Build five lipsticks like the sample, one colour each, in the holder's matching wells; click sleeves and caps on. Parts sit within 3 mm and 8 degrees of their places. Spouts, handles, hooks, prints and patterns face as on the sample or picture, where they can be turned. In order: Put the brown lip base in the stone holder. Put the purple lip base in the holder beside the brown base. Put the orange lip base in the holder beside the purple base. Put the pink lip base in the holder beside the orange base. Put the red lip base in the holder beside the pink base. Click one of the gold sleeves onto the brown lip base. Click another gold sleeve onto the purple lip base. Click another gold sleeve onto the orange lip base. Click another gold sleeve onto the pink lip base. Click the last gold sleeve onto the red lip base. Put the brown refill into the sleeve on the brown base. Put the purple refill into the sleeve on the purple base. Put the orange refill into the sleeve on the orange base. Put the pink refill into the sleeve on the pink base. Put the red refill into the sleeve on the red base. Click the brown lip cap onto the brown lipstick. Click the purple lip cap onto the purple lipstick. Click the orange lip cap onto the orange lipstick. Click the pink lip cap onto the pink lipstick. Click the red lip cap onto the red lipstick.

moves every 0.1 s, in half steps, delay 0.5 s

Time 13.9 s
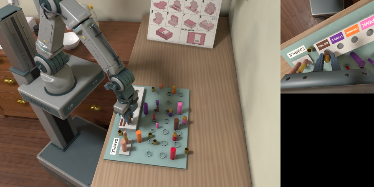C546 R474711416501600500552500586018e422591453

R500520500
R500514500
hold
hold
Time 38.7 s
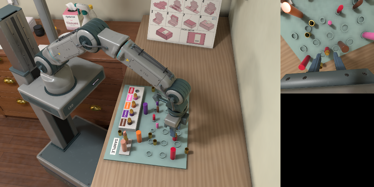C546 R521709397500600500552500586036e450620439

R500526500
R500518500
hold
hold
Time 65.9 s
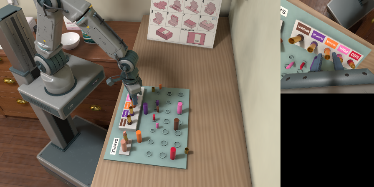C546 R478710441501600500460500592032e418588457

R520414475
R540432453
R557464434501500502500
R567500422
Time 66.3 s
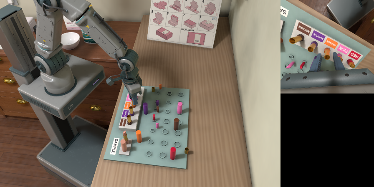C546 R478707441501600500460500592032e416587459

R568522421
R567532422
R567536422
R567538422
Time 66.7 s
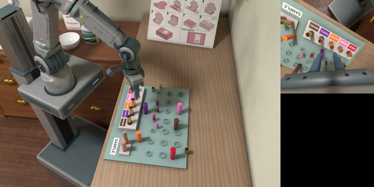C546 R484692434501600500460500592032e415587457

R568538424
R568538424
R568536424
R567536422498500501500
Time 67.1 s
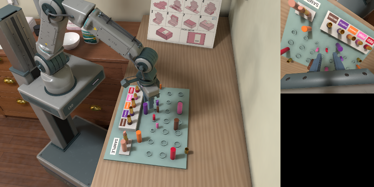C546 R499696417500600501460499592032e429598445

R566538425
R559536433
R551532442
R535524460
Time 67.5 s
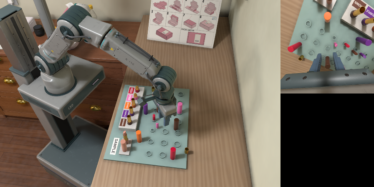C546 R514704401500600501460499592032e442614434

R522520474
R509510488
hold
hold
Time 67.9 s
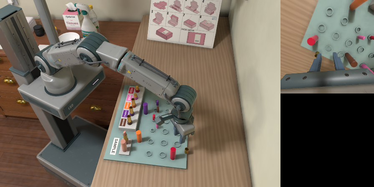C546 R527711386499600500460499592032e454636427

hold
R502510499
R503520501499500498500
R503526501
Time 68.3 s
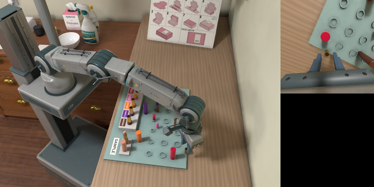C546 R531715381499600500460500592032e456644425

R500524500
R500520500
R500512500
hold
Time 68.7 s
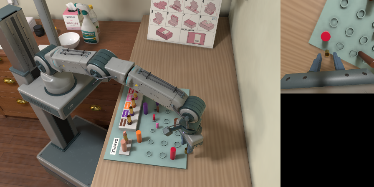C546 R531716381500600500460500592032e457644425

hold
hold
R500500500500500500468
hold
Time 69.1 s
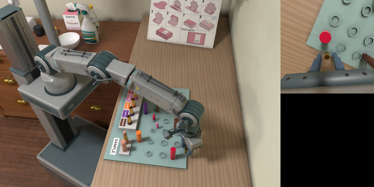C546 R532721381500600500460500592032e457645425

hold
hold
hold
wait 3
R498488501
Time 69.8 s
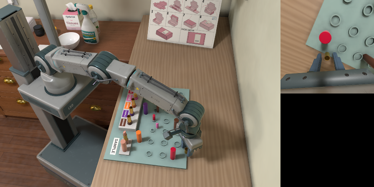C546 R532721381500600500460500592015e457645425

R496468505
R484452525
R464450554
R446456576
R439466584
R438476587
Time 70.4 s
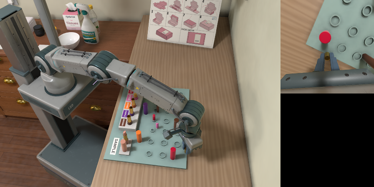C546 R531718381500600499460501592014e456643425

R439480588
R439480588503498501500
R438482587
R438482587
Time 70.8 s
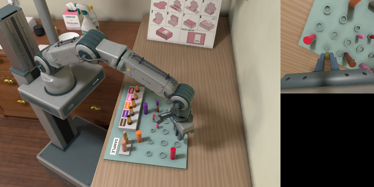C546 R521709395501600499460501592014e447620432

R439480588
R440480586
R440482586
R438484587
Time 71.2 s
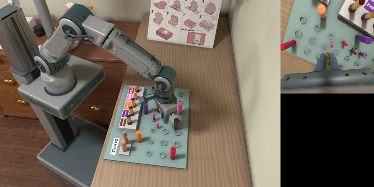C546 R508705414501600500459501591014e436604442

R438488587
R443500579
R454516569
R467526548
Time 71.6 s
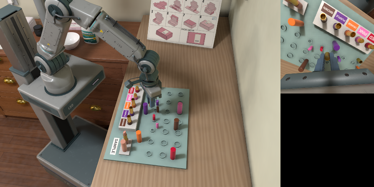C546 R495701432501600500459500591014e425592453

R482528526
R493522508
R498512501
hold
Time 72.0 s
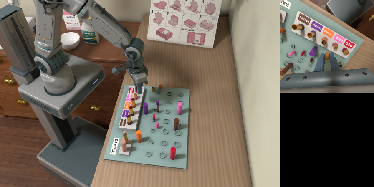C546 R482701449501600500459500591014e416586462

R500500500
hold
R500504500
R500510500
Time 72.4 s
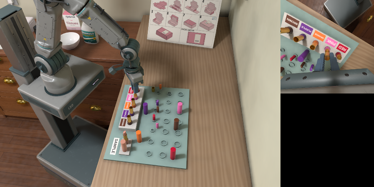C546 R480706453500600500459500591014e417586463

R500516500
R500520500
R498522501
R498526501
R498528501
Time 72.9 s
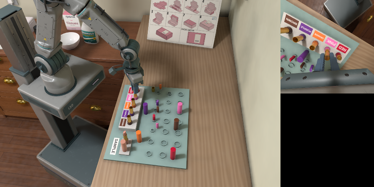C546 R480707453501600500459500591014e417587463

R500536500
R500540500
hold
R497526499
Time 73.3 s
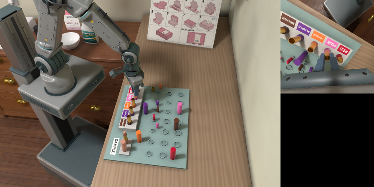C546 R480710453501600500459500591014e420588462

R497512499
R497502499
R498494501
R498490501498500501500
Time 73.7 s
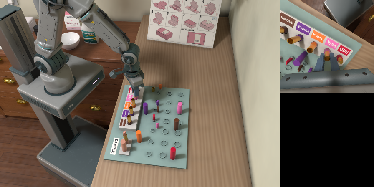C546 R480711453501600500459500591015e421588461

R500492500
hold
hold
hold
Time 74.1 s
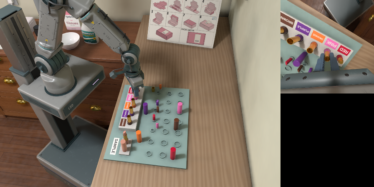C546 R480711453501600500459500591014e420588462

R500500500500500500518
hold
hold
hold
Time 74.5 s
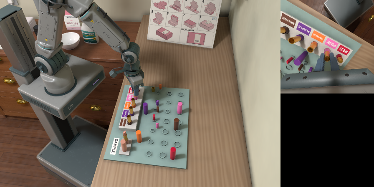C546 R480710453501600500459501591014e420588462

R500496500
R500480500
R501462502
R515444510
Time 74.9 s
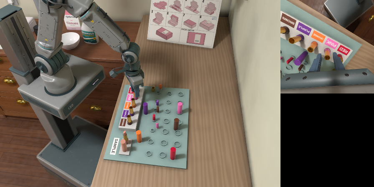C546 R480710453501600500459501591032e420588462

R529440520
R549472535
R561512544
R566540546
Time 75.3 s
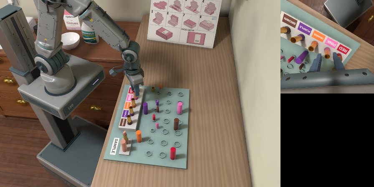C546 R480706453500600500459501591032e417586463

R561550544
R547552536502502499500
R535552526
R521542513500500500500
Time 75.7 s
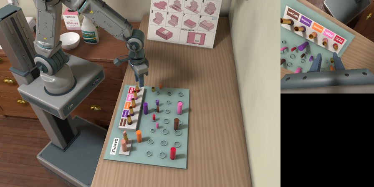C546 R489700460500600500459501591032e420587465

R510530506
R503514501
hold
hold
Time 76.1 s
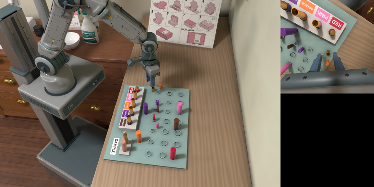C546 R500711468500600500460500592032e433594464

hold
R498510501
R498522501
R500528500
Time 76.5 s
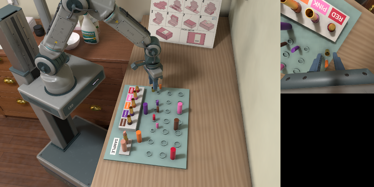C546 R501715468500600500460500592032e437597464

R501526502
R500518500
R500512500
hold
hold
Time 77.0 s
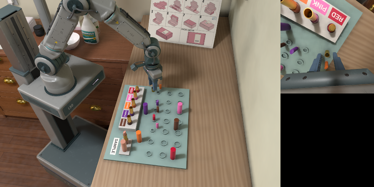C546 R501718468500600500460500592032e439598464

hold
R500500500502500499468
hold
R500500500500500500500
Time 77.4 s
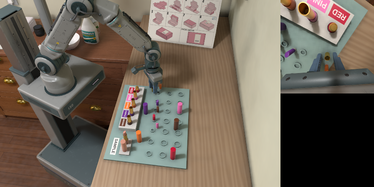C546 R501721468500600500460500592032e440599464

hold
R498490501
R497474499
R487454498
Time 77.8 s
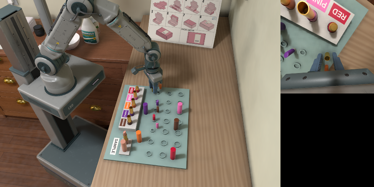C546 R501721468500600501460500592015e440599463

R469440494
R450436491
R437442489
R434458488500500500500
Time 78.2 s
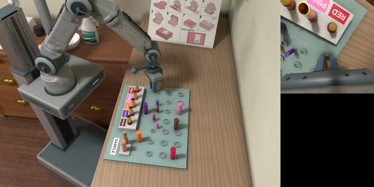C546 R501719469500600500460500592014e439598464

R439478488
R454496491
R475512496
R490518499
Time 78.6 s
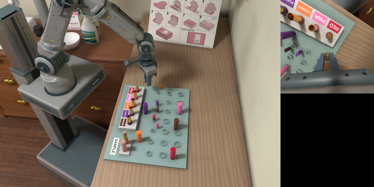C546 R492706467501600500460500592014e425590466

hold
hold
hold
R502506499
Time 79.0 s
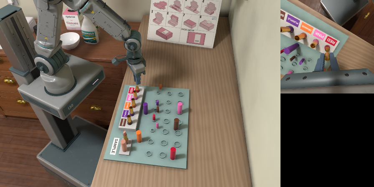C546 R482705465501600500460500592014e417586467

R502514499
R500520500
R500522500
R500524500
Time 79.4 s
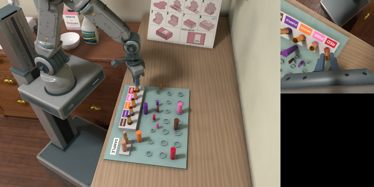C546 R481706465501600500460500592014e418586467

R500526500
R500532500
R500538500
R500540500
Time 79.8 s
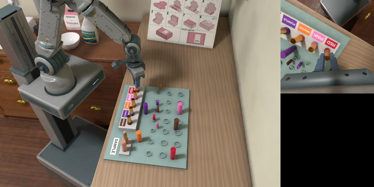C546 R482710465501600500460500592014e420587466

R500532500
R498518501
R498506501
R498498501
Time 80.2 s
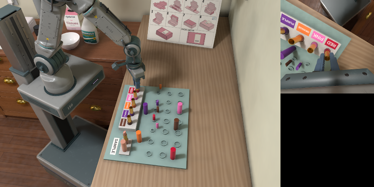C546 R482711465501600500460501592015e422588465

R498490501
R500490500
hold
hold
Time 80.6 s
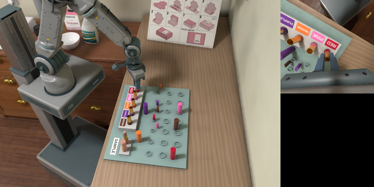C546 R482712465501600500460500592014e422588465

R499500498500500500514
hold
hold
hold
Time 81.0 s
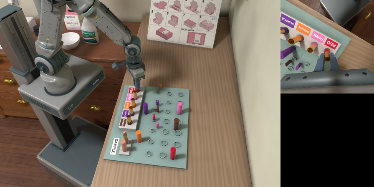C546 R482710465501600500460500592014e421588466

R500496500
R500480500
R502460499
R508438489500496500500
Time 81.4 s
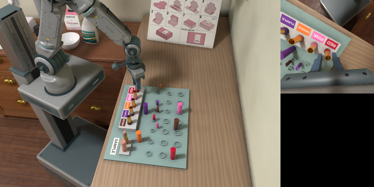C546 R482710465501600500460500592028e421588466

R517428477500492500500
R532448455500486500500
R546482438501480502500
R552514428501480502500
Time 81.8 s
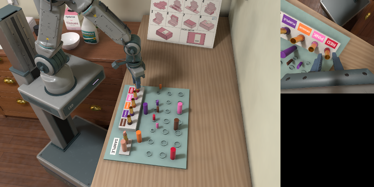C546 R482706465501600500460500592028e418586467

R552534428500480500500
R549542432500480500500
R547546435498480501500
R542544443497482499500
